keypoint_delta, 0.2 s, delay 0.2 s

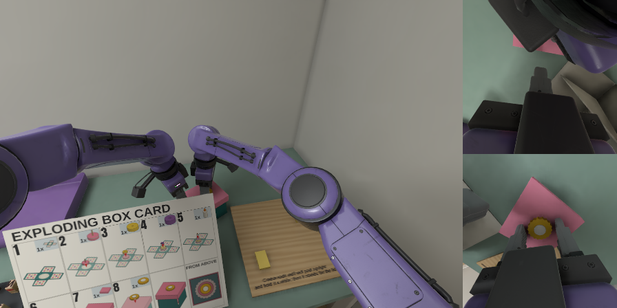R -84 533 495, -5 100 0, 6 0 100, 52. L -154 501 436, 15 98 12, 63 -1 -78, 0. Base. Camera 639, 0 61 80, 100 0 0

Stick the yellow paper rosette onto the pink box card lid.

R498491501503500499503499499 L500500500 B500500500
